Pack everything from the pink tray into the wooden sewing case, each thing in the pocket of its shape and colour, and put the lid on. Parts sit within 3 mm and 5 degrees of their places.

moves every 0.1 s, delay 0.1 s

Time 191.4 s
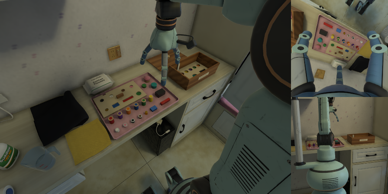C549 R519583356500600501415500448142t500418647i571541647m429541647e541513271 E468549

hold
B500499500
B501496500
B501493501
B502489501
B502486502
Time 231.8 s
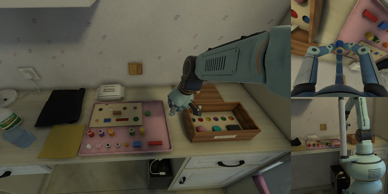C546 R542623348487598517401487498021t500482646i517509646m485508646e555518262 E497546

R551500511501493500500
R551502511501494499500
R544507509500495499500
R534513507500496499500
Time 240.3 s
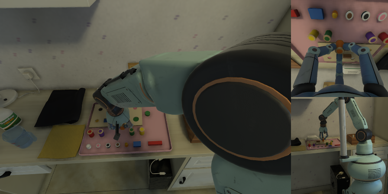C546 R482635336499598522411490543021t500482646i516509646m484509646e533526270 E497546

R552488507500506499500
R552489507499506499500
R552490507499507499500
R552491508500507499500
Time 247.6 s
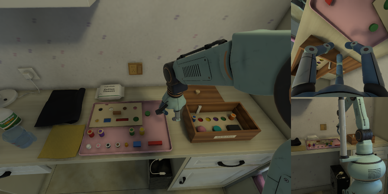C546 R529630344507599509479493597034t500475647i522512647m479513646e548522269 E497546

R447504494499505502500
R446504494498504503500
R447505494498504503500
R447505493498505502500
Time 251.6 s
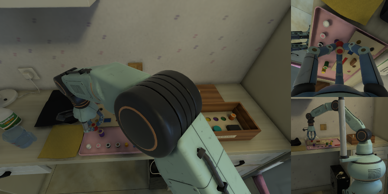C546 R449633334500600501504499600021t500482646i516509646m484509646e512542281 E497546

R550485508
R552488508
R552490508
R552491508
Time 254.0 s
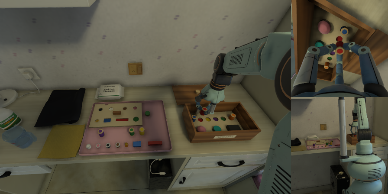C546 R579637354499600499504501600020t500482645i517509646m484509646e563529282 E497546

R501522500
R500509500
R499503500
hold
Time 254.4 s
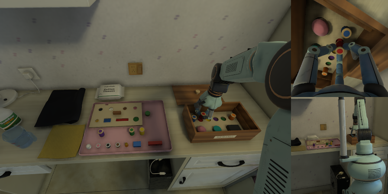C546 R579643354500600500504500600020t500482645i517509646m484509646e564531284 E497546

R500500500
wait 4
R500502500
R500505499
R500508499
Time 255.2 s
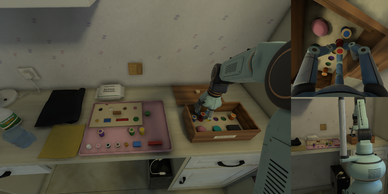C546 R579644354500600500504500600020t500482645i517509646m484509646e564531285 E497546

R500509500
R500508500
R500506500
hold
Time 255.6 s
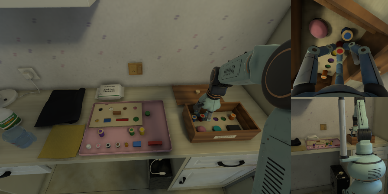C546 R579647354500600500504500600020t500482645i517509646m484509646e564532286 E497546

R500501500
hold
hold
Rt500503499i493497497m506498497
Rt500501500i499500500m501500500
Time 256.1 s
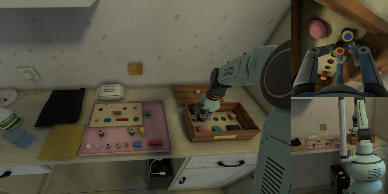C546 R579648354500600500504500600021t500482646i517509646m484509646e564532286 E497546

Rt500498500i502501500m498501500
Rt500496500i503502500m496502500
Rt500493500i505503500m494503500
Rt500493500m494503500
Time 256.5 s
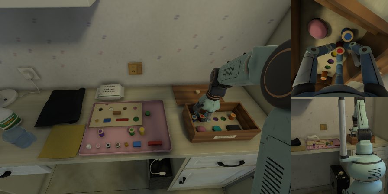C546 R579648354500600500504500600028t500478646i520511647m481511646e564532286 E497546

hold
Rt500498501
R500493500
R499479500
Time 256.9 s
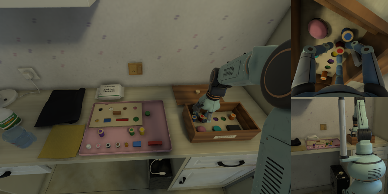C546 R579647354500600500504500600037t500473647i523513647m477513646e564532286 E497546

R494467499501499500500t500502500i496498499m502499500
R484462496501498500500t500505498i492496497m507496498
R471465493500497500500t500502499i497499499m501499500
R458476491500496500500t500499500i501501500
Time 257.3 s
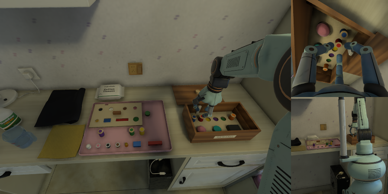C546 R572632353500600501501499600028t500477646i518510645m481511645e561526277 E497546

R450487490501496500500t500498501
R447495489501496500500i503502501m499501501
R446500488501495500500
R445503488501495501500
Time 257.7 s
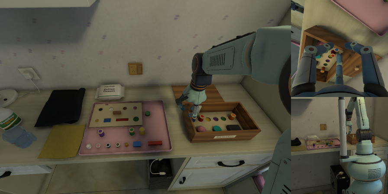C546 R549628348501600503495497600034t500475647i521512646m478512647e554522271 E497546

R445505488501495501500
R447506488501496500500
R446507489501496500500
R446508489501495501500
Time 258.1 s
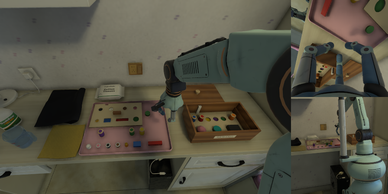C546 R525631343501600505488495599034t500475647i521513646m478512647e548522270 E497546

R447509488501495501500
R447509489501496501500
R447511489501496501500
R448513489501496501500
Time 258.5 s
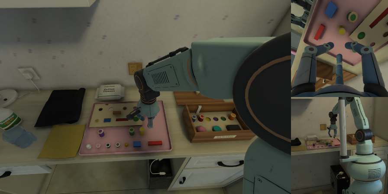C546 R501635338500600506481494598034t500475647i521513646m478512647e540525272 E497546

R457516491500497501500
R472518494500498501500
R486516497
R495509499
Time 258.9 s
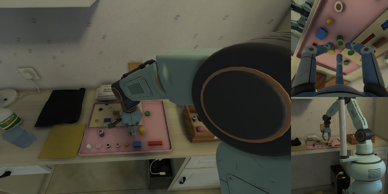C546 R487642334500600507478494597034t500475647i521513646m478512647e533529276 E497546

R499504500
hold
hold
hold
hold
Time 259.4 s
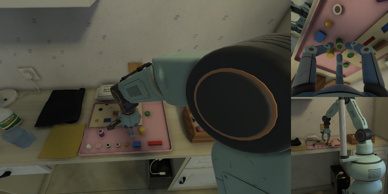C546 R487643334499600507478493597034t500475647i521513646m478512647e532529276 E497546

hold
R500505501
R500510501
R500511501
R500510501t500506500i495497500m505497500
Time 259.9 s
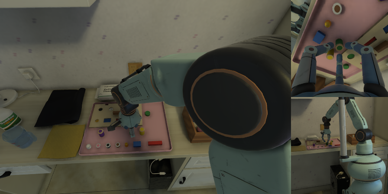C546 R487646335499600507478493597034t500475647i521513646m478512647e531530278 E497546

R500507500t500512500i490494500m511494500
R500504500t500512500i490494500
R500502500t500502499i497498499m503498499
Rt500504497i493496496m507496495
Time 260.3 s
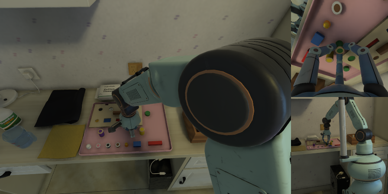C546 R487648335499600507478493597022t500482648i517510648m483510648e531531278 E497546

Rt500507495i489494493m512493492
Rt500509495i488493493
R500498500
R500486500t500508496i489494494
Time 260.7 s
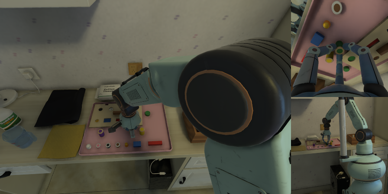C546 R487648335499600507478493597021t500482646i516509646m484509646e531531278 E497546

R501473500
R510463501
R520460503
R534467506
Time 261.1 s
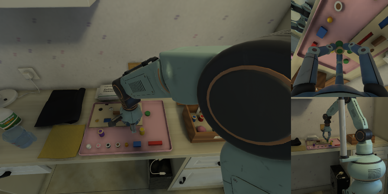C546 R492634336499600507478493597021t500482646i516509646m484509646e537525272 E497546

R545476508
R551483508
R553488509
R554492509
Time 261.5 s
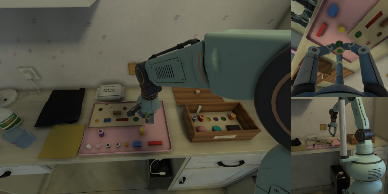C546 R513625339499600507478493597021t500482646i516509646m484509646e547521266 E497546

R554494509
R554496509
R554497509
R555499510
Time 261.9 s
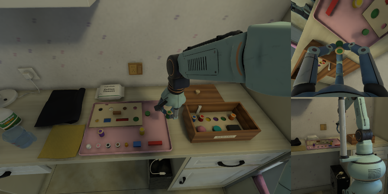C546 R537623343499600507478493597021t500482646i516509646m484509646e553519264 E497546

R555499510
R555500509
R554501509
R555502510
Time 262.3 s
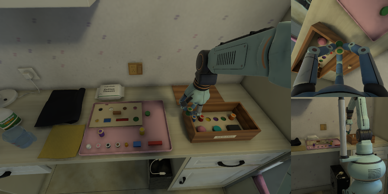C546 R561623347499600507478493597021t500482646i516509646m484509646e557520266 E497546

R555503510
R554504510
R554506510i488495494
R554509509
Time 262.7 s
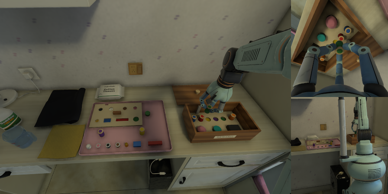C546 R585625351499600507478493597021t500482646i516509646m484509646e564523272 E497546

R553513509
R549520509
R542528508501500500500
R527533505
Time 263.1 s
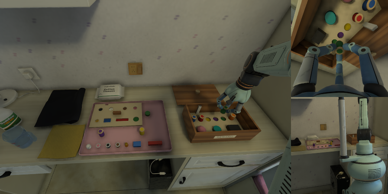C546 R606633355499600507478493597021t500482646i516509646m484509646e573530281 E497546

R514534503
R504523501
R501510500
hold
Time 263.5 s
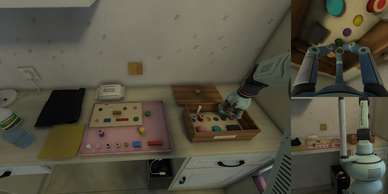C546 R610643355499600507478493597021t500482646i516509646m484509646e577534286 E497546

hold
hold
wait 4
R500502500
R501504499
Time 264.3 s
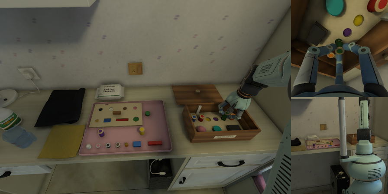C546 R610644356499600507478493597021t500482646i516509646m484509646e576534286 E497546

R501507499
R500508500
R500508500
R500506500
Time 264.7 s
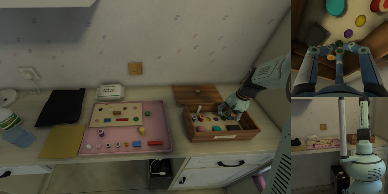C546 R610647355499600507478493597021t500482646i516509646m484509646e577535287 E497546

R500504500
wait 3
Rt500504498i494497497m506497497
Rt500500501i499500500m501500500
Rt500498500i502501500m498501500
Rt500496500i503502500m497502500
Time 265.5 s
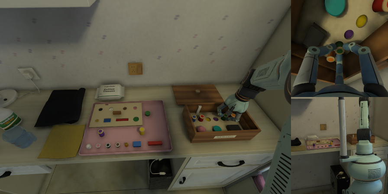C546 R610648355499600507478493597023t500481646i517510646m483509647e577536287 E497546

Rt500493500i505503500m494503500
Ri505503500m495503500
hold
hold
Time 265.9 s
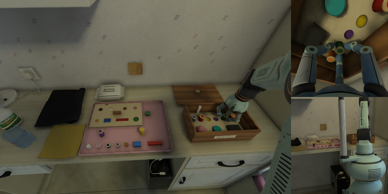C546 R610648355499600507478493597034t500475646i521512646m478512647e577536287 E497546

R500493500
R499480500
R493470498t500502499i498498499m503499499
R483465497t500506498i493496498m508496497
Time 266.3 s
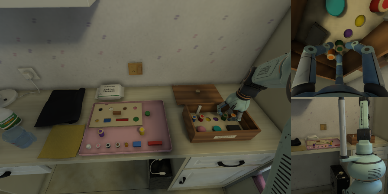C546 R610642355499600507478493597037t500474647i523513646m477513647e575533284 E497546

R470468496t500502499i498499499m503499499
R458478494t500504499i495498498m505497498
R451486493t500497502i503502502m497502502
R447491493499500500500
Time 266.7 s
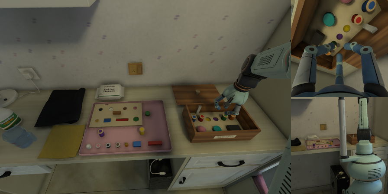C546 R595630353500600508478493597027t500478645i518511645m482510645e567526276 E497546

R447494493t500497501
R446497493
R447499492
R447500492
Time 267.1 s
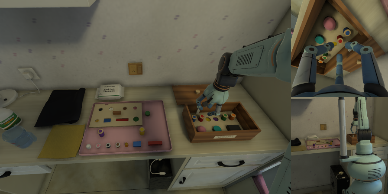C546 R572628350500600507478493597033t500475646i521513647m479512647e559522270 E497546

R447501493
R448502493
R447502493
R447503493
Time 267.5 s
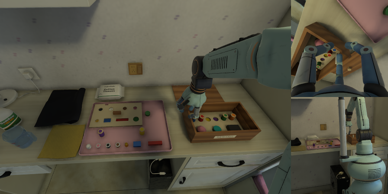C546 R548628347500600507478493597034t500475646i521513647m479512647e554521268 E497546

R448504493
R448504493
R447504493500500500500
R447504493
